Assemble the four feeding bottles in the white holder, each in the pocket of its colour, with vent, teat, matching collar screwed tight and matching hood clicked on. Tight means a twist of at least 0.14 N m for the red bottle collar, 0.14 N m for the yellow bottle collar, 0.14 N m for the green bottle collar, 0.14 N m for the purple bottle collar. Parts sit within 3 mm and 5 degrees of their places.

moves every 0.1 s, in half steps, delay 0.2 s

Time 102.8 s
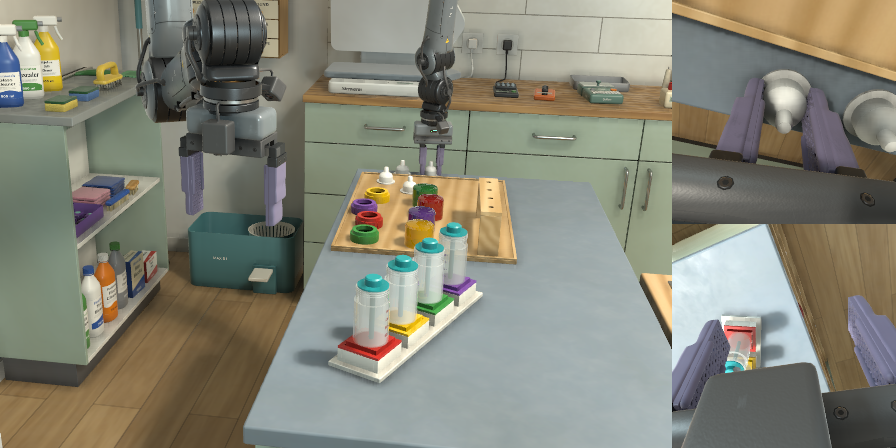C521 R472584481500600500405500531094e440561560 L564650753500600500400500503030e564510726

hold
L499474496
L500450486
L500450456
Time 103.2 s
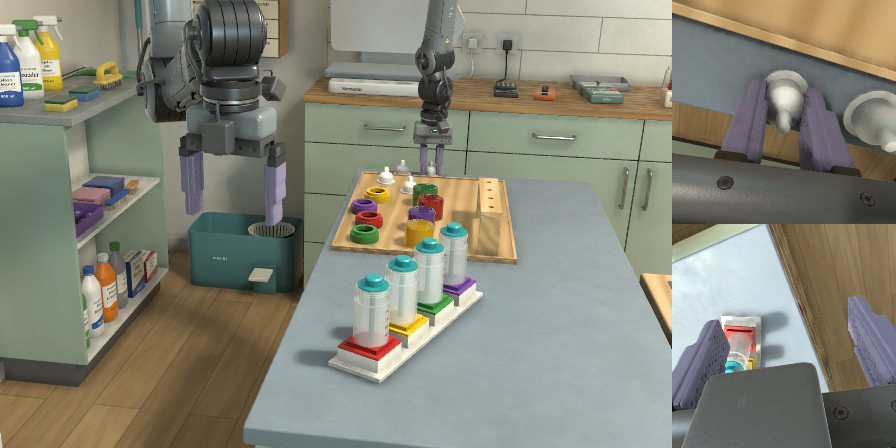C521 R472584481500600500405500531094e440561560 L564648753500600500400500503027e565507726

L493464416
L493472396
L495476394
L495476396
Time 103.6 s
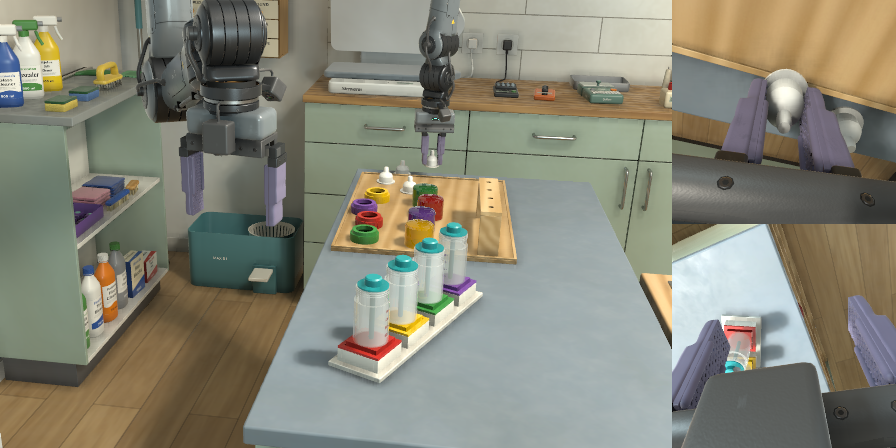C521 R472584481500600500405500531094e440561560 L563639737500600500400500503027e567494729

L493476394
L493478394
L493478394
L495480394
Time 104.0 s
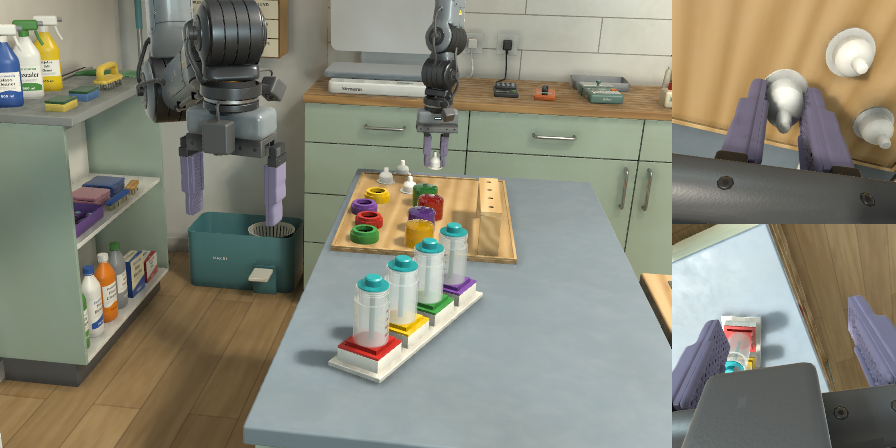C521 R472584481500600500405500531094e440561560 L561633714500600500400500503027e568490730

L495482394
L493482394
L492484392
L495484394
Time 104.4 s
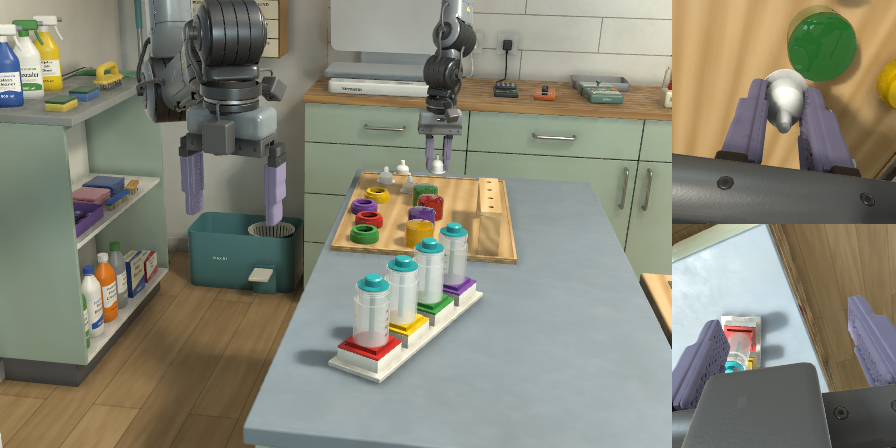C521 R472584481500600500405500531094e440561560 L560629690500600500400500503027e571492727

L494484392e528538454
L493486394
L494484392
L493484394
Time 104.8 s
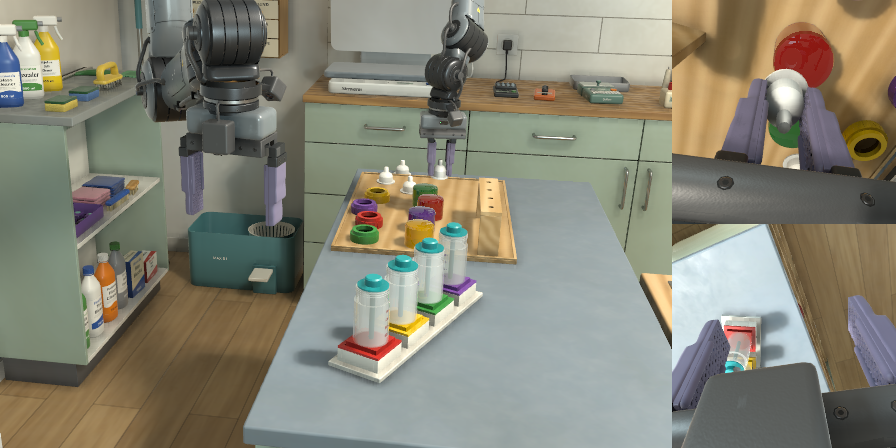C521 R472584481500600500405500531094e440560560 L559625666500600500400500503027e576501717

L493484394
L492484392
L494484392
L495486394
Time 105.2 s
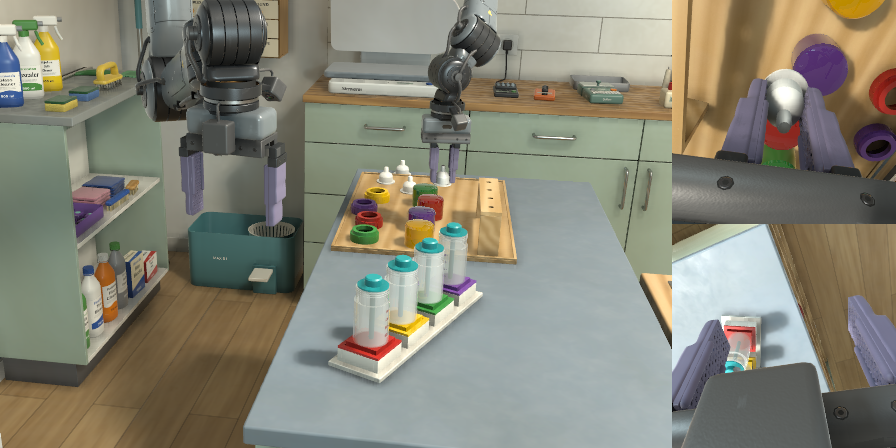C521 R472584481500600500405500531094e440560560 L557622642500600500400500503027e582511701

L493484394
L493484394e513526394
L495484394
L495484394
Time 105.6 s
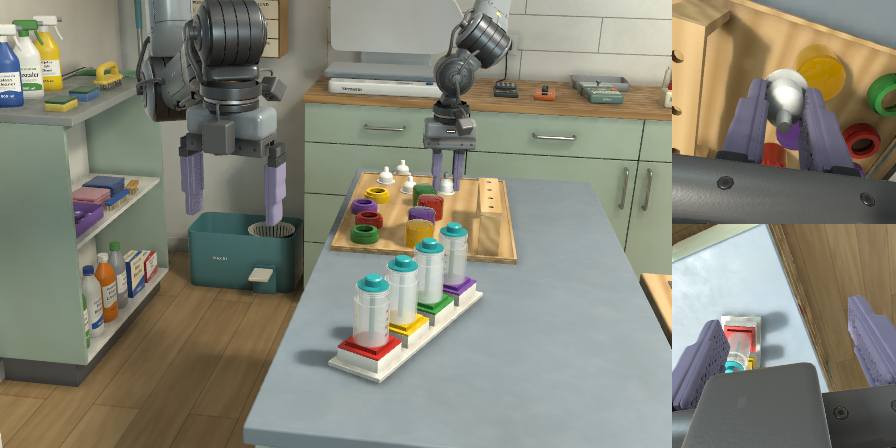C521 R472584481500600500405500531094e440561560 L555618618500600500400500503027e586519679

L492484392
L490484392
L493484394e492486390
L495488396e486478391
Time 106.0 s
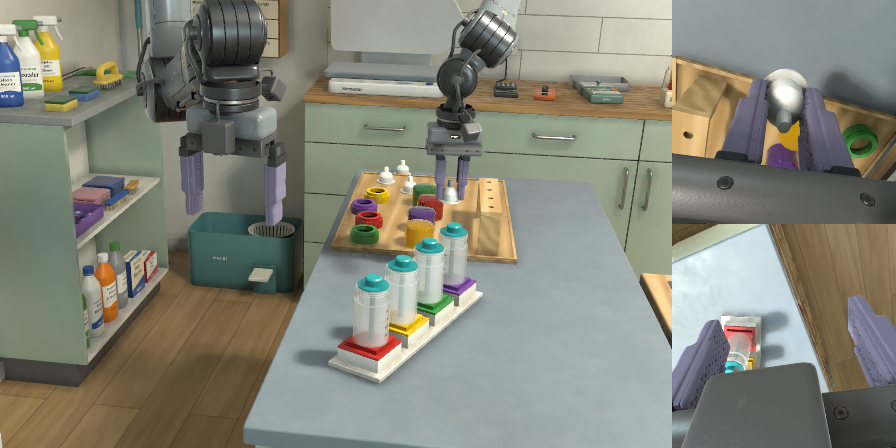C521 R472584481500600500405500531094e440561560 L554615593500600500400500503027e584522656

L495492400
L492496418
L494498440
L500498468
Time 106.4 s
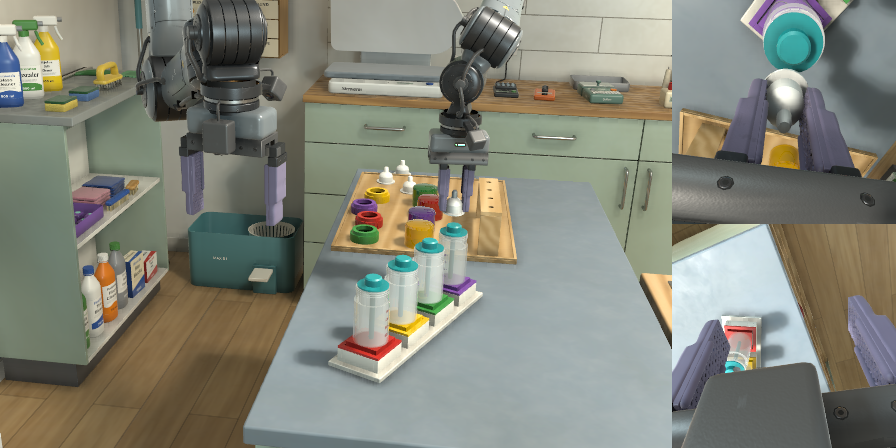C521 R472584481500600500405500531094e440560560 L552613572500600500400499503027e580519635

hold
hold
hold
L500512500
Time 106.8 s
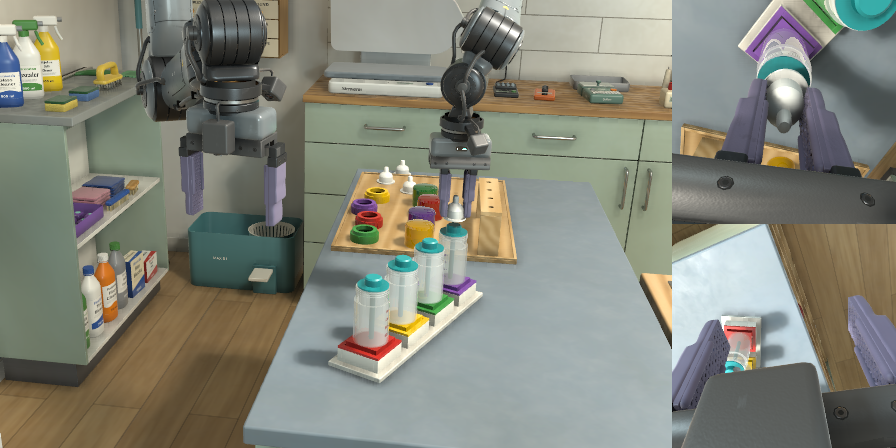C521 R472584481500600500405500531094e440560560 L552612568500600500400500503027e578519632

L500522500
L498518500
hold
L502504500
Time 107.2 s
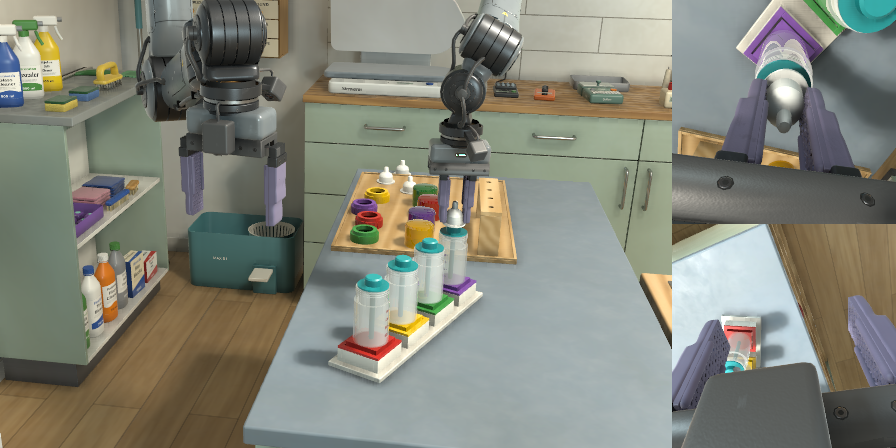C521 R472584481500600500405500531094e440560560 L552616568500600500400500503027e577520631

hold
L500506500
hold
L500508502
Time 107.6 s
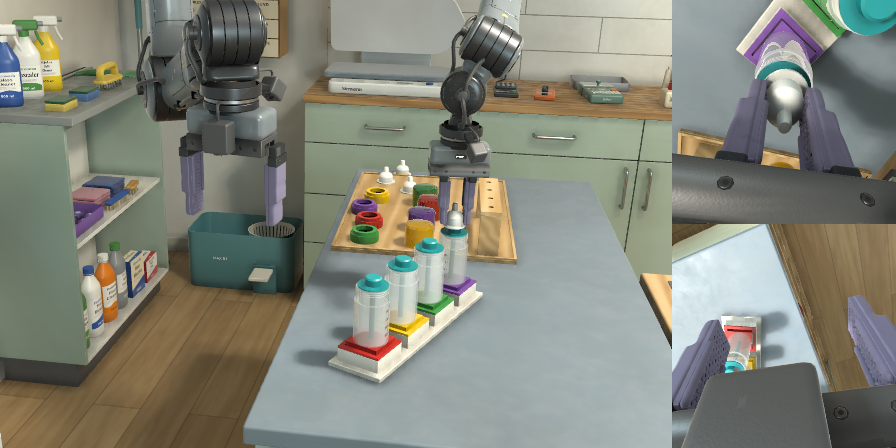C521 R472584481500600500405500531094e440560560 L552616568500600500400500503027e577520631

L500512502
L500516502
L500518502
hold
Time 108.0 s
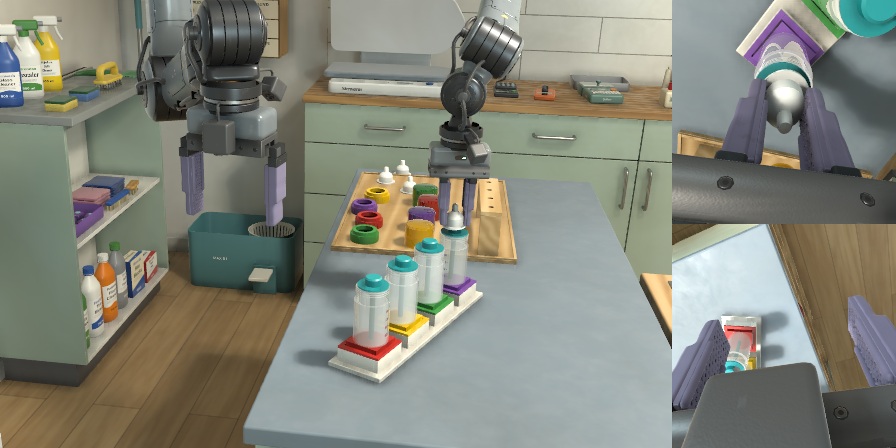C521 R472584481500600500405500531094e440560560 L552616567500600500400500503028e577520631

hold
hold
L500500500
hold
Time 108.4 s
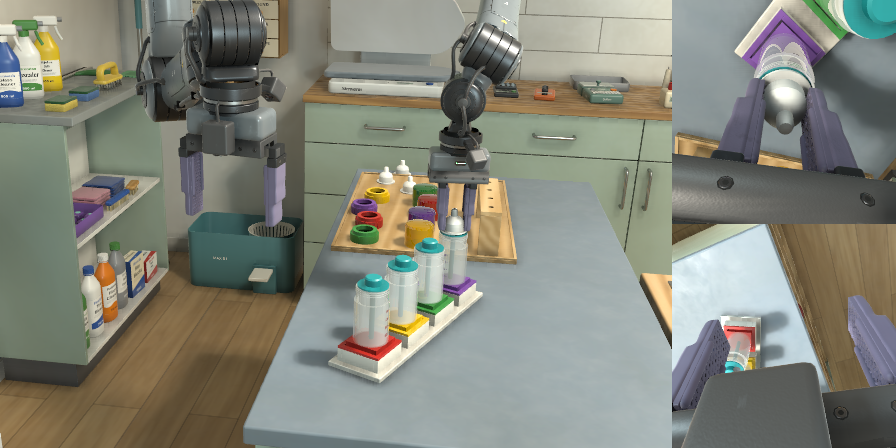C521 R472584481500600500405500531094e440561560 L552618568500600500400500503031e577521631

hold
L500500500500500500516
hold
hold
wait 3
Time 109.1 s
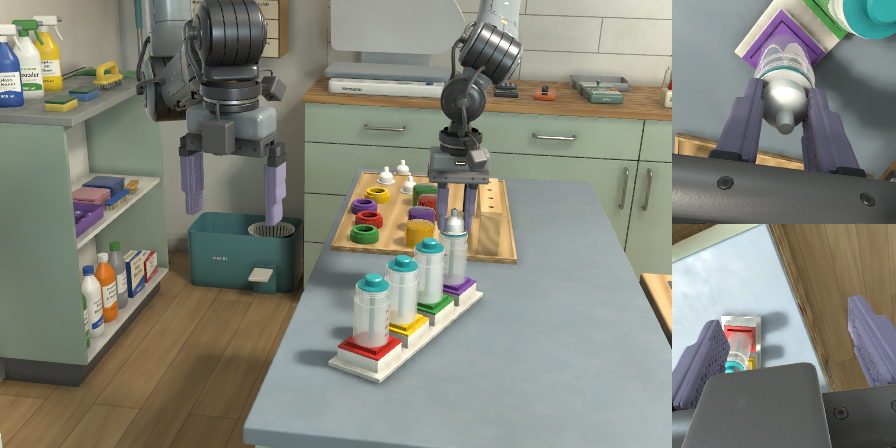C521 R472584481500600500405500531094e440560560 L552618568500600500400500503032e577521631

hold
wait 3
L500476502
L501452506500500500503
L502450532e535460518
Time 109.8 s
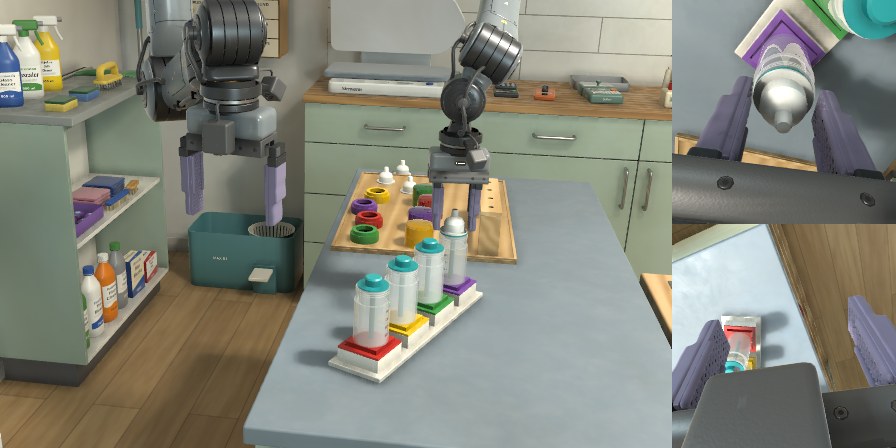C521 R472584481500600500405500531094e440560560 L552618568500600500400500503047e577520632

L498464565e546448532
L497486591e542468557
L495506601
L495516605
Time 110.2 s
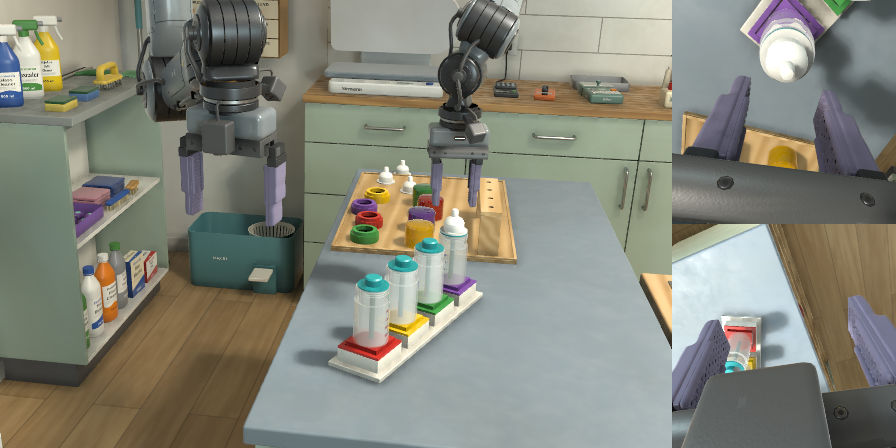C521 R472584481500600500405500531094e440561560 L552608578500600500400500503050e586512640

L497518603
L497518601
L495516601
L497516603e498502599
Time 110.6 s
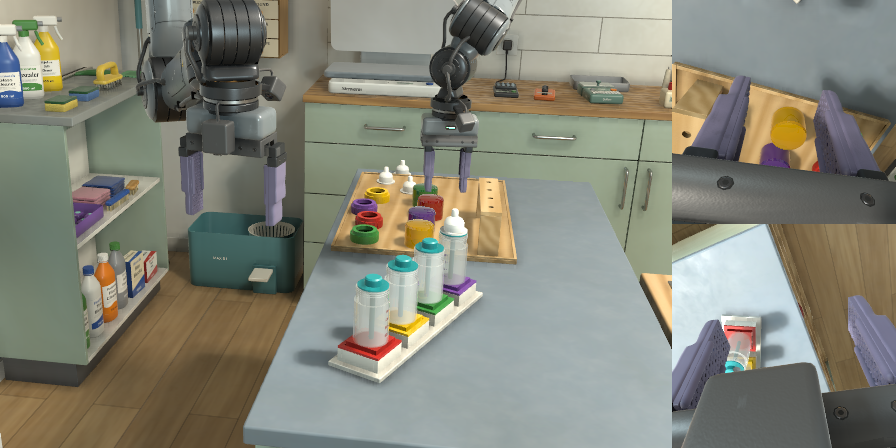C521 R472584481500600500405500531094e440561560 L551612601500600500400500503050e590513659

L499518603
L497518603
L497516601
L497516601
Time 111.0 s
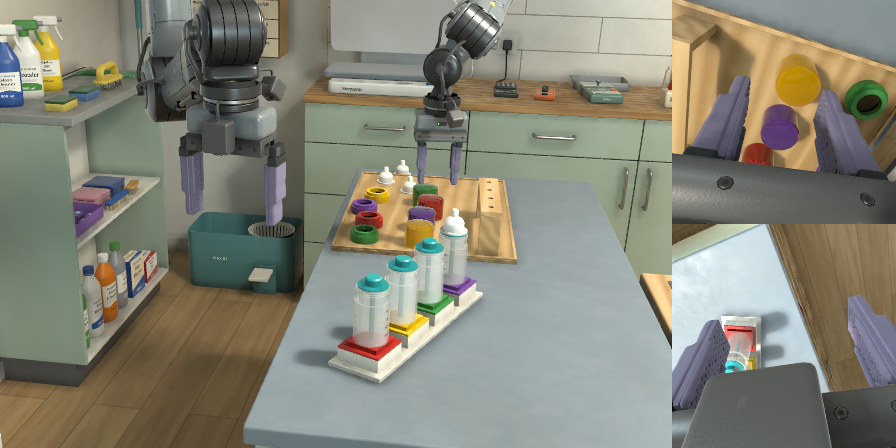C521 R472584481500600500405500531094e440561560 L551615624500600500400500503050e589512682

L495518603
L497518603
L497516601
L497516601
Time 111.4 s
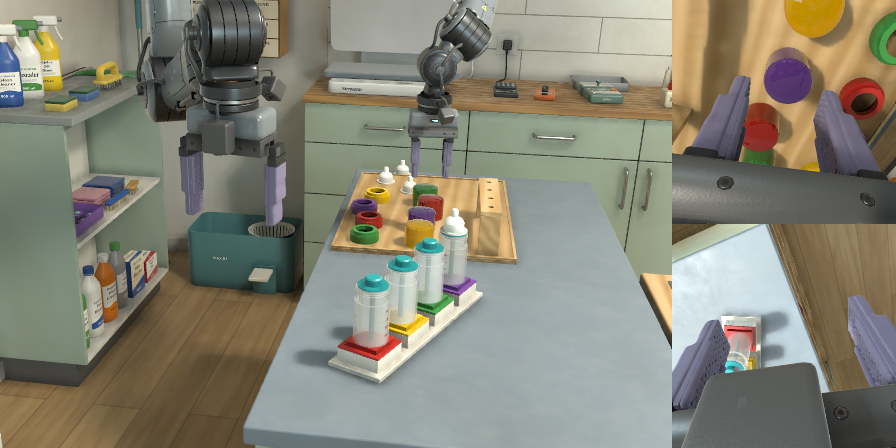C521 R472584481500600500405500531094e440561560 L550619647500600500400500503050e584506704

L497516601
L497516601
L497516603
L497516603
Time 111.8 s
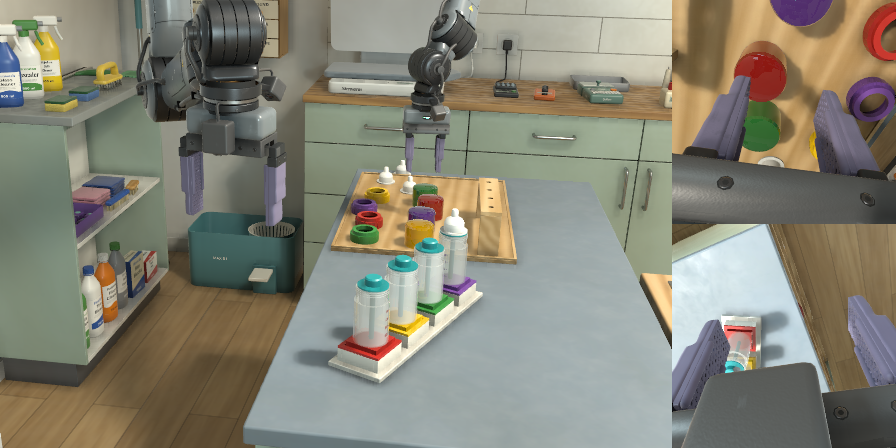C521 R472584481500600500405500531094e440561560 L549623670500600500400500503050e576497720

L497516601
L497516601
L495516603
L495516603
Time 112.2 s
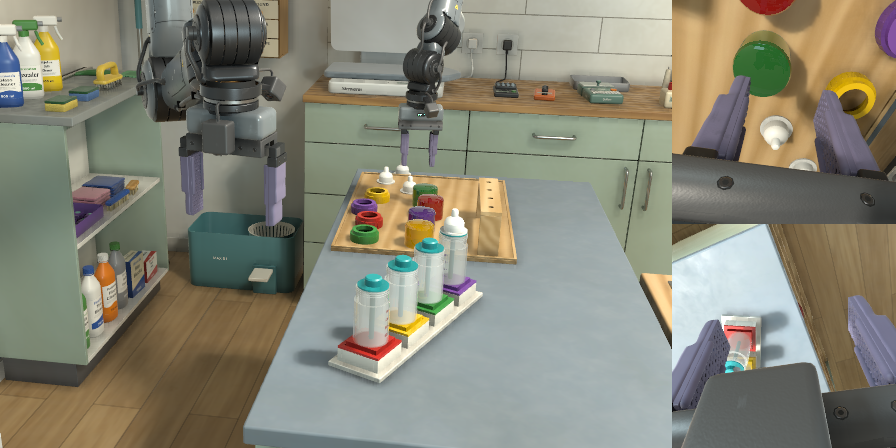C521 R472584481500600500405500531094e440561560 L548626693500600500400500503050e569490728

L497516601
L497518601
L497518601
L497516601
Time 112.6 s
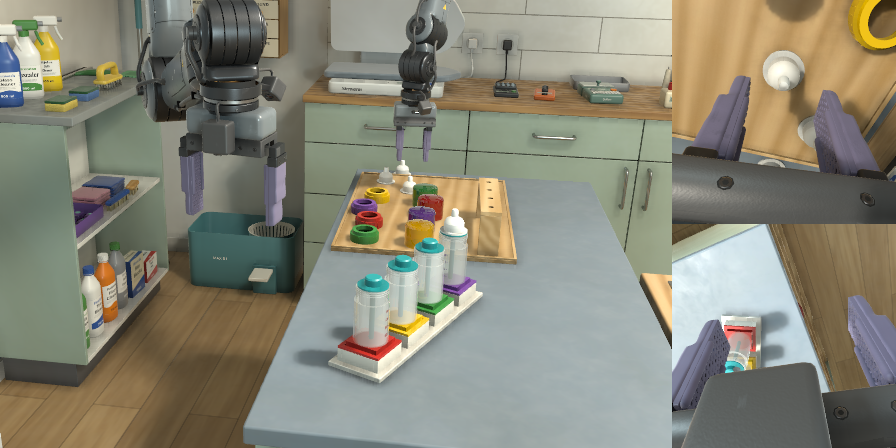C521 R472584481500600500405500531094e440561560 L547630716500600500400500503050e567488731

L497516601
L497516599e492524501
L496514593e486528504
L496512579
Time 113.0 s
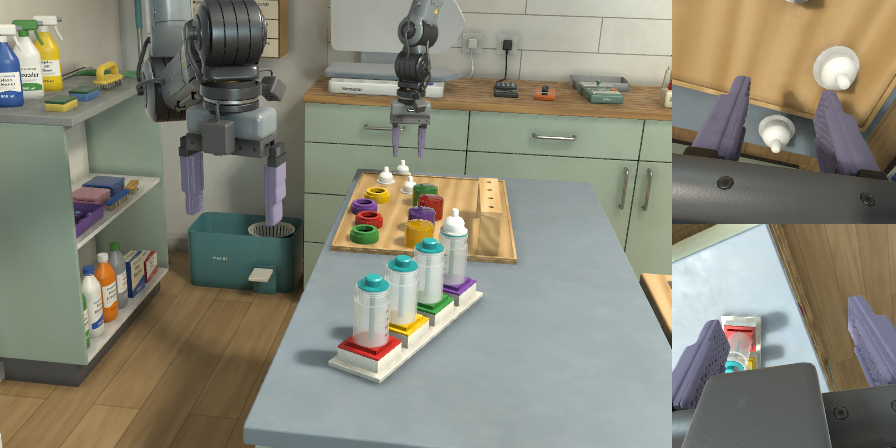C521 R472584481500600500405500531094e440561560 L547634739500600500400500503050e566492731

L499508555
L499504526
L499502508
hold
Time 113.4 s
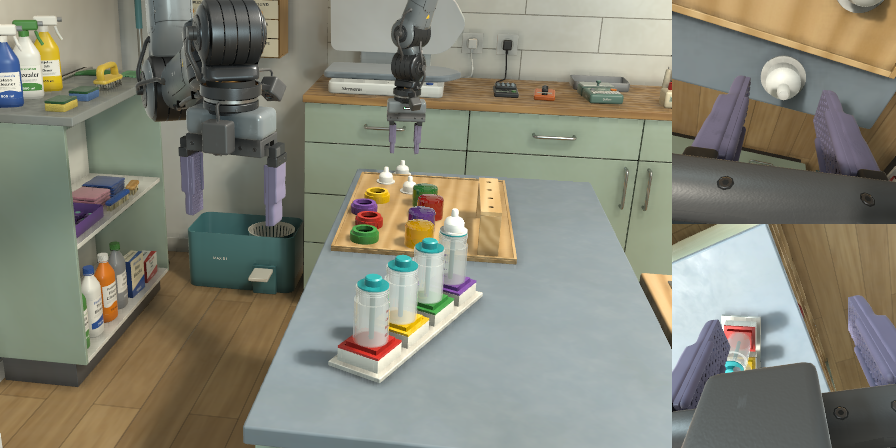C521 R472584481500600500405500531094e440560560 L546636754500600499400500503050e564497731

hold
L500516502
L500534502502500500500
L498546498
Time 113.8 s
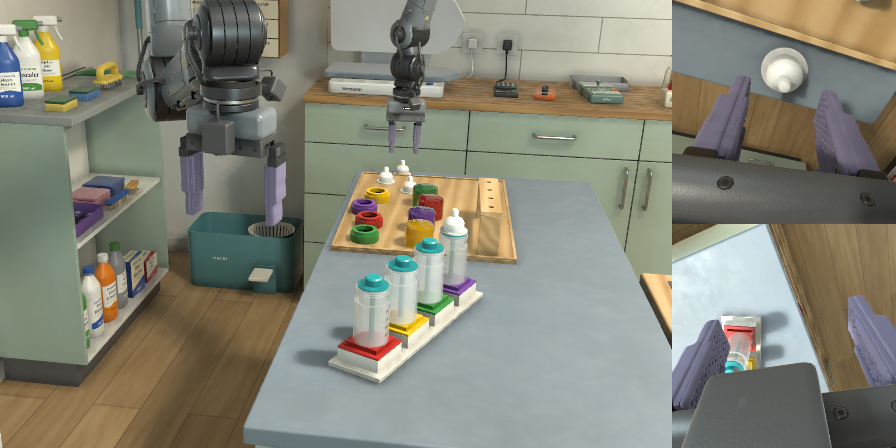C521 R472584481500600500405500531094e440560560 L546637755500600500400500503050e563499731

L500548500
L500542500
L500532500
L500518500
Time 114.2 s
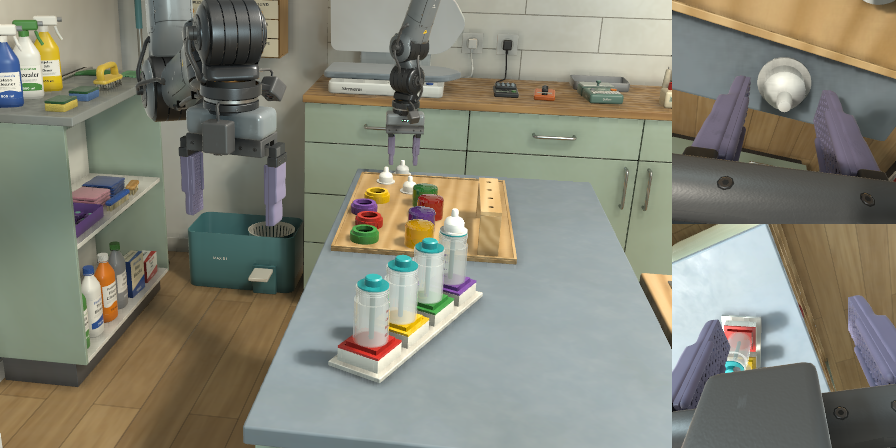C521 R472584481500600500405500531094e440560560 L546647755500600500400500503050e561509728

hold
hold
L500500500500500500475
L500500500
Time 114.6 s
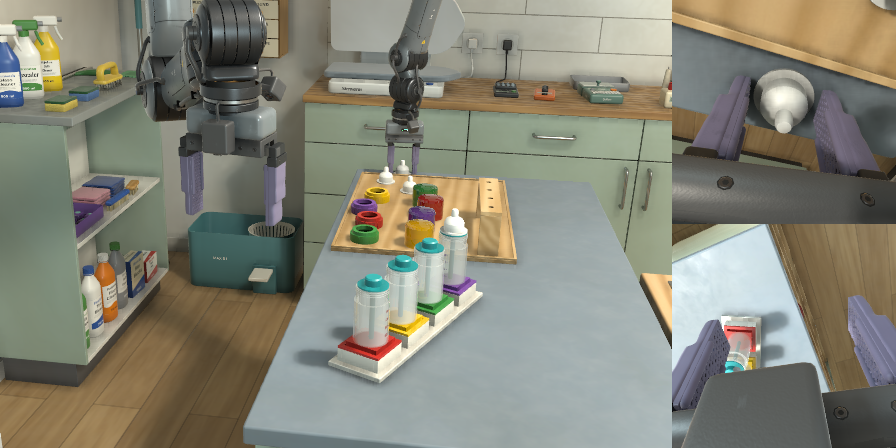C521 R472584481500600500405500531094e440560560 L546650755500600500400500503050e560511727

hold
hold
hold
hold
hold
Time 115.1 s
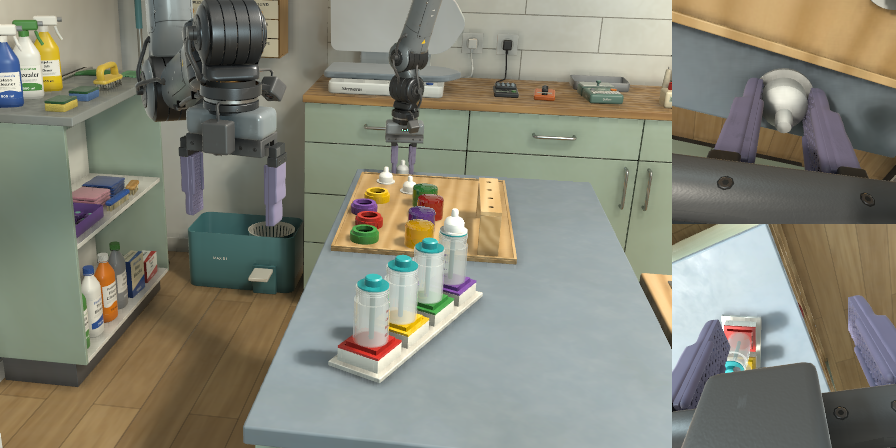C521 R472584481500600500405500531094e440560560 L546650755500600500400500503031e560511727

hold
hold
hold
L499476496500500500497
L500450486
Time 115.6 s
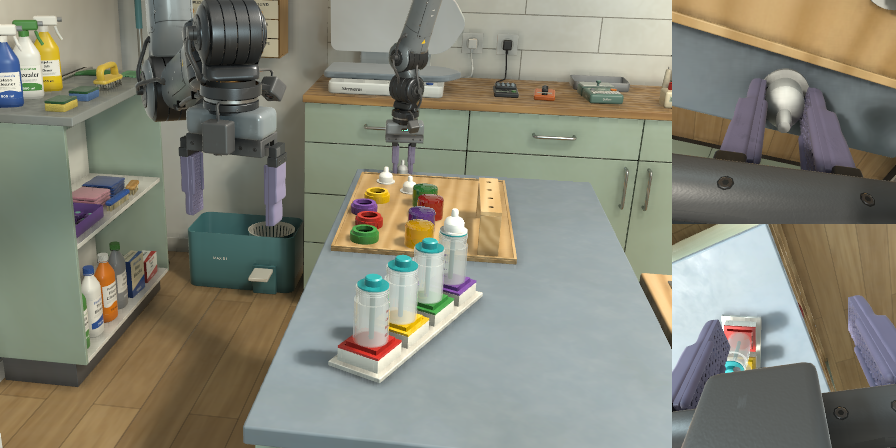C521 R472584481500600500405500531094e440560560 L546650755500600500400500503028e560511727

L501440460
L499444426
L498456405
L497466400
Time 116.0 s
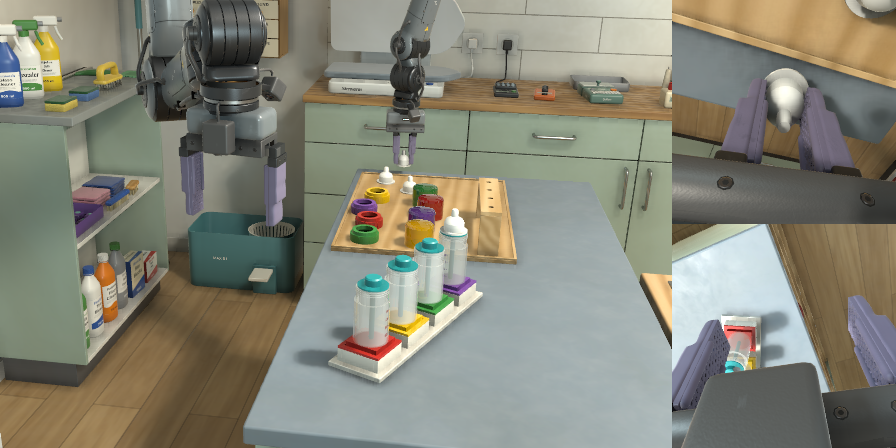C521 R472584481500600500405500531094e440560560 L546639748500600501400500503027e565497731

L497474396
L497478394
L497480394
L499482395
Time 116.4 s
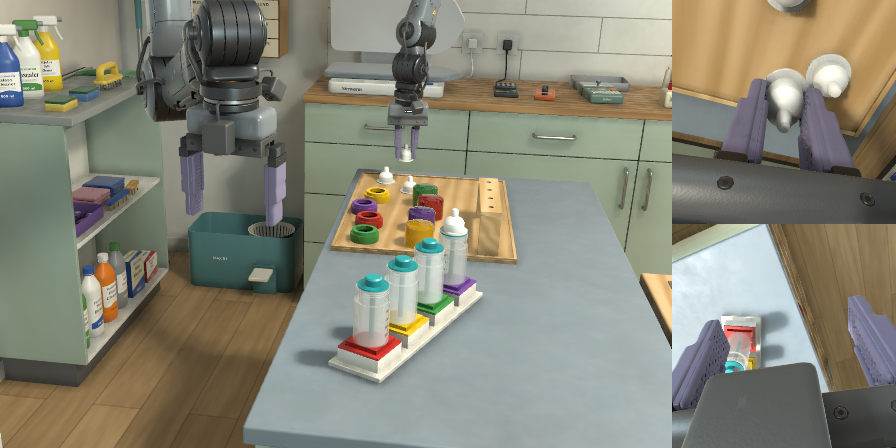C521 R472584481500600500405500531094e440560560 L545632725500600501400500503027e566489731

L497482394
L496482392
L499482393
L499480395
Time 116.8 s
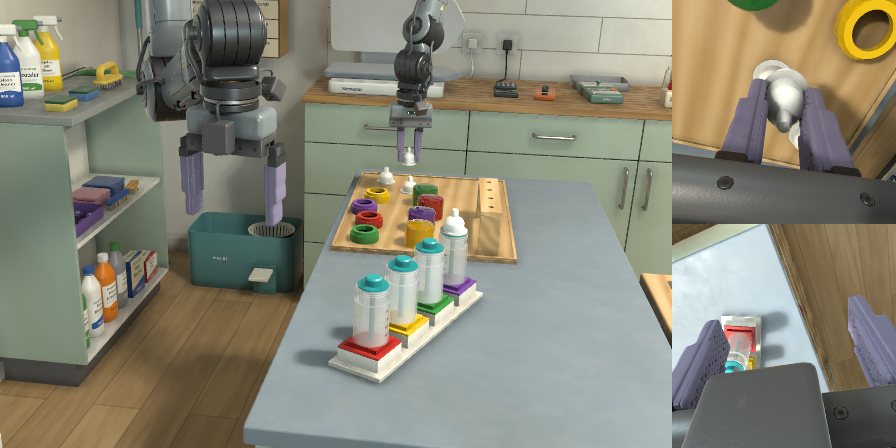C521 R472584481500600500405500531094e440560560 L545628701500600500400500503027e568491730

L497480396
L497482394e527542460
L496482392e532548448
L498482391
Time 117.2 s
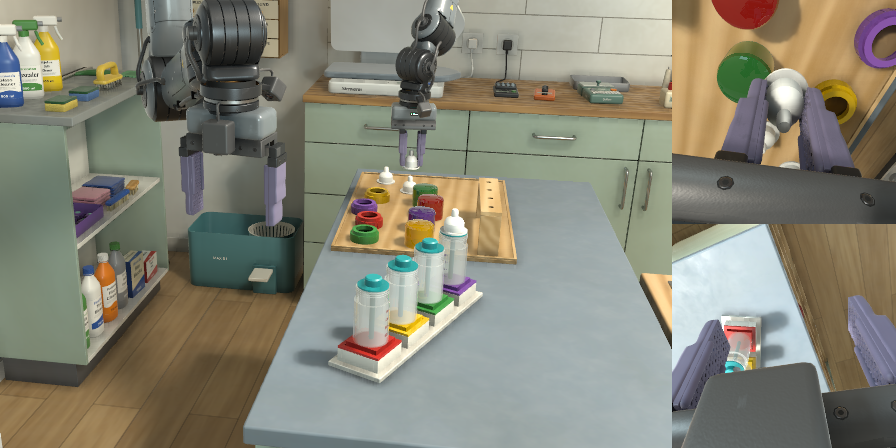C521 R472584481500600500405500531094e440561560 L544623678500600500400500503027e572498723

L497482396
L497482396500500500500
L497480394
L497482394
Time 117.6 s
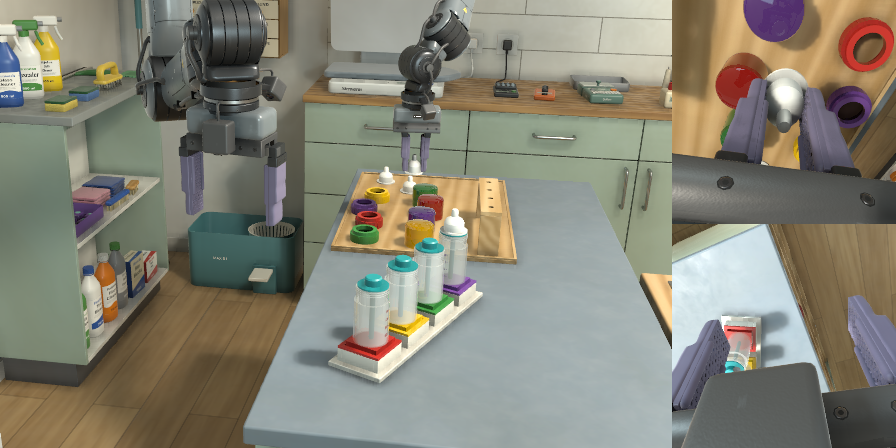C521 R472584481500600500405500531094e440560560 L543619654500600500400500503027e579510708

L497482394
L497482396e520536385
L497482396
L497480396e511512382
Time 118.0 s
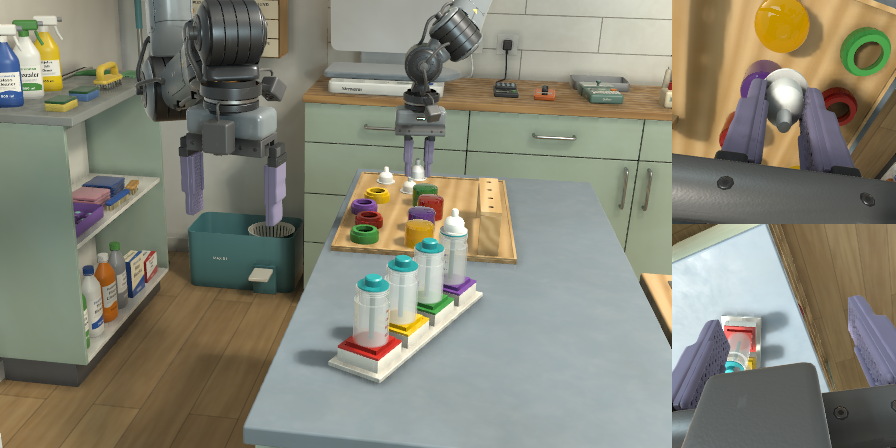C521 R472584481500600500405500531094e440561560 L543615630500600500400500503027e583520685

L495480394e516486373
L497480394e517464367
L499480393e509452368
L497482396e497454379
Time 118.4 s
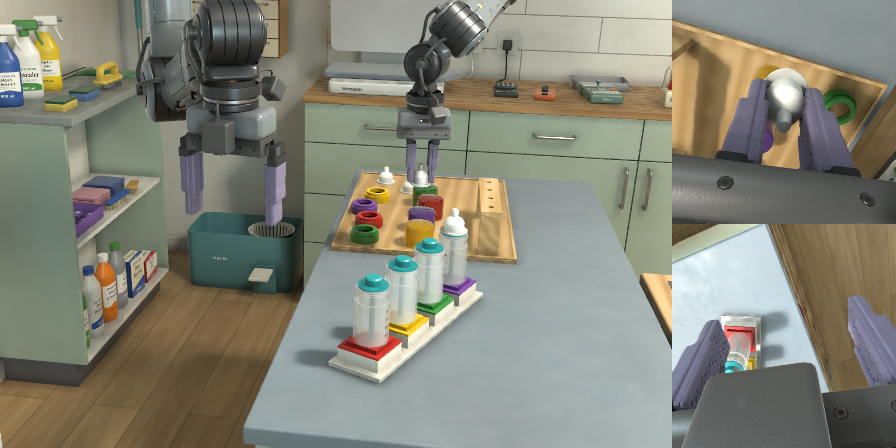C521 R472584481500600500405500531094e440561560 L542611606500600500400500503027e587518656

L497482396e486454389
L497482396e475466402
L498486391
L497496394
